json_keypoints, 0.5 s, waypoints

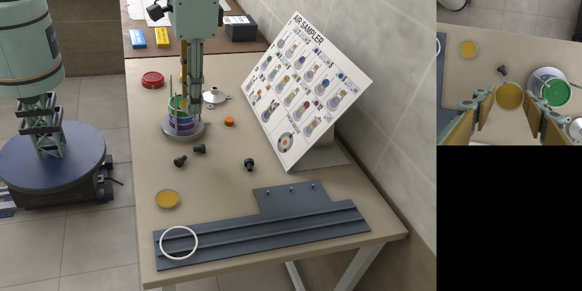R 552 -702 187, 1 -3 -100, -1 100 -3, 54. Base. Camera 430 -1359 632, 22 72 -66, 97 -23 7
{"arm": {"points": [551.5, -699.1, 306.8, 552.6, -739.2, 187.8, 552.1, -665.2, 185.9]}, "base": [0.0, 0.0, 0.000]}

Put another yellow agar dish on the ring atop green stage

{"arm": {"points": [548.8, -594.8, 306.9, 549.1, -630.0, 187.0, 548.7, -559.8, 186.9]}, "base": [-0.1, 0.0, 0.000]}
